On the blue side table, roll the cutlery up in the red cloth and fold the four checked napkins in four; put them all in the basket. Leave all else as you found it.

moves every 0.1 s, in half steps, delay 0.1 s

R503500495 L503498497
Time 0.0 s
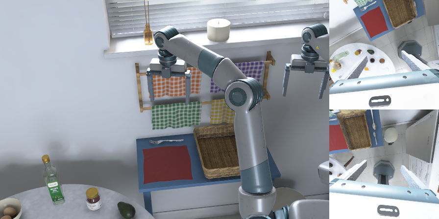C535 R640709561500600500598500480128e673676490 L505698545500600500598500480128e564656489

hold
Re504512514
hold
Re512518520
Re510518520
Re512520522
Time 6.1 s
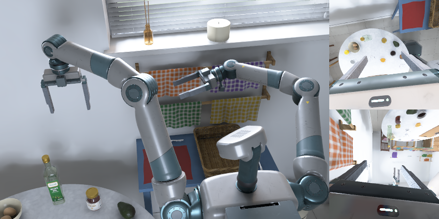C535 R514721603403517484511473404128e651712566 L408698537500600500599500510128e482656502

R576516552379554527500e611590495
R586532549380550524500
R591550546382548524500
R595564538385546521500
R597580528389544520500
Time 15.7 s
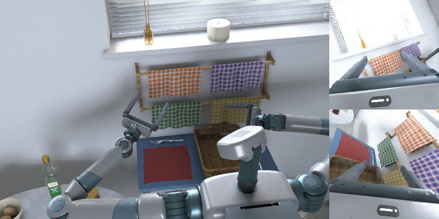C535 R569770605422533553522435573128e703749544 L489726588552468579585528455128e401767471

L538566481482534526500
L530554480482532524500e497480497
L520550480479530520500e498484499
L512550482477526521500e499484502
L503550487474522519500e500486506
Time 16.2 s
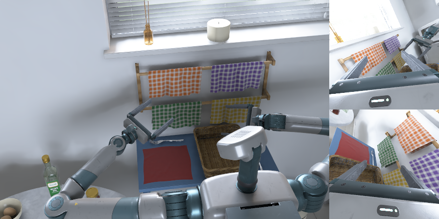C535 R569770605422533553522435573128e703749544 L495739585573489567567533433128e400764469

L495548489472518520500e501486510
L487550491470514520500e500490508
L479550493468510521500e501492510
L472552495468506521500
L467552494468502519500
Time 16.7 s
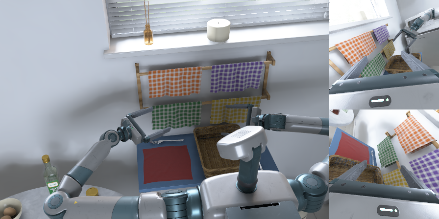C535 R569770605422533553522435573128e703749544 L493749584579511560555526421128e400761470

L462552496470500519500
L457548495470496519500
L455546496470496519500
L453542496472492518500
L453540496473492516500
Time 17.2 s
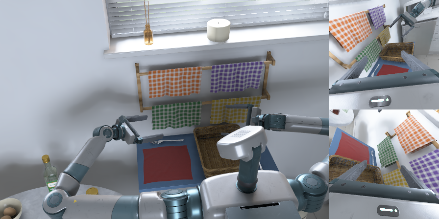C535 R569770605422533553522435573128e703749544 L483760583575537555554514417128e400758470

L453538496475490515500
L453534494477490515500
L455530494477490515500
L457526495478490512500
L461522494482490511500
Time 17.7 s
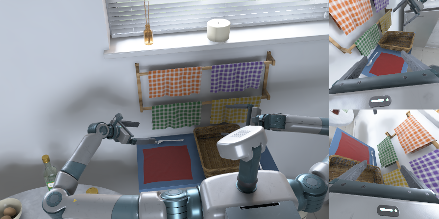C535 R569770605422533553522435573128e703749544 L473768582567553552559506419128e400757471

L464520495484490510500
L467516494486490508500
L472512495488492508500
L478510496489494505500
L482508496493494506500
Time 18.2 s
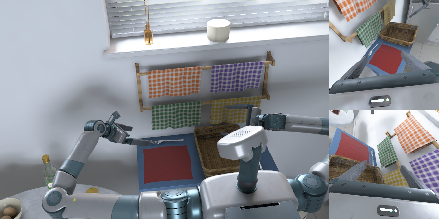C535 R569770605422533553522435573128e703749544 L466772582560562550563501423128e400756471

L489504497495496503500
L493502496
hold
hold
hold
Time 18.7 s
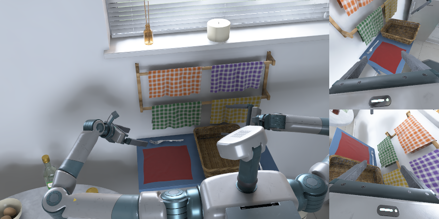C535 R569770605422533553522435573128e703749544 L464773582558564550565500424128e400756471

hold
hold
L503496497
L503494497
hold
L503496497
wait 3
R512500499494506502496 L501502498500500500497
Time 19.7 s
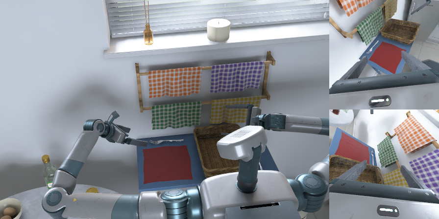C535 R569770605422533553522435573128e703749544 L464772581558564550565500424128e400756471

R523500502490512503490 L502506499502502499491
R539504506484520502500 L502512501
R550506509480524503493 L503516503504504499493
R555508512478528502500 L505520505502506499500
R555512512476530502493 L506522509504506499494
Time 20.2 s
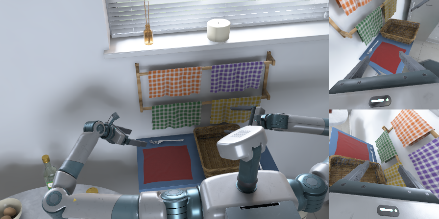C535 R577772607428537559533444576111e706749541 L464775582560563549563501423112e400757471

R554514515476530502500 L509524512504506499500
R554518515476530504493 L510526514504506499494
R552520515476530504500 L510526516502506499500
R550522516476532502493 L512526520504506499494
R548522516476532502500 L512528522504506499500
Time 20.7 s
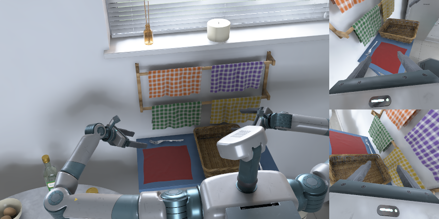C535 R588776610441547566551458575090e708749539 L466781585563562548560502420094e401760474

R546524517476530502494 L513530524504506499494
R544528517476530502500 L516530527504506499500
R542530518476530502493 L516530529504506501494
R540532518476530502500 L517532531504506501500
R538532519476530504493 L517532531504506499494
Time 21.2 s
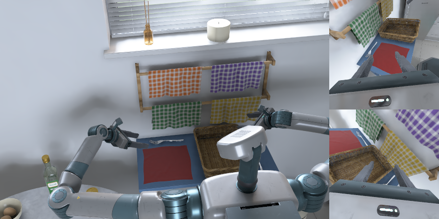C535 R597782614455558568568473568077e707749540 L469788591565560547556504417082e402765480

R538534519476530504500 L517532533504506499500
R536534519476532502493e484494517 L518532535504506499493e509520527
R534536520476532502500 L518534537e518534545
R532536520476532502494 L519534538502504499494e520538544
R530536519476530502500 L521536538502506499500e523542548
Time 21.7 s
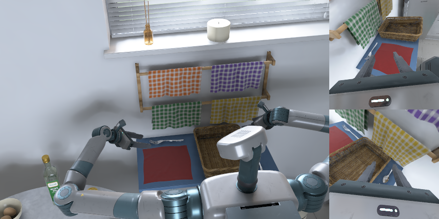C535 R604789619468569566582486555057e704748543 L473795599568558545552505415063e405771488

R530540521474530503493 L519536540504506499494e523534546
R528540519474530505500 L521536540504506499500e523530546
R526540520476530504493 L522536542504506499494
R524540520476530502500 L522538542504506499500
R522540521478530502500 L520538544504506501496
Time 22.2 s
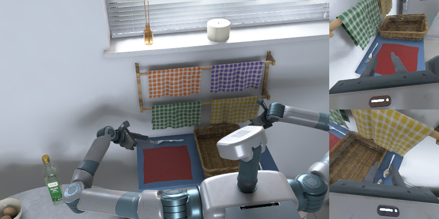C535 R610798624480579557593497537043e700749547 L477803608570557543548507413051e410778497

R520542521480526501500 L521540546504506501500
R520544521484522500496 L524538550506506500496
R519548524487518499500 L526540557506506500500
R517554524489516499500 L527542563506506500496
R515560525489514497500 L530546573506506500500
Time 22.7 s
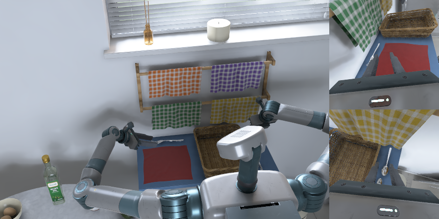C535 R613807628488586550597501523039e695751551 L481811618572555542544510411039e416783505

R512562528489514497500e471522522 L533548578506506500496
R512566528489514497500e469522523 L535548582506506500500
R510564528489514499497e467522523 L535546582507504502500
R508556523491512498500e470522520 L529540569507504502500
R505540517e479518514 L524528550
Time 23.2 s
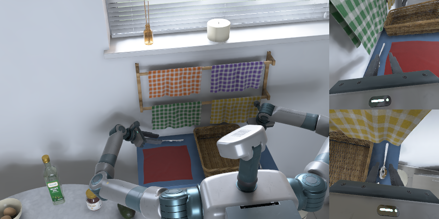C535 R616822635495590543599501512036e689757556 L488823637575553540539514409035e432790524

R502520508498504499500 L514514527
R502506501500502500500 L505504511
hold
R499498498
L501498498500500500500
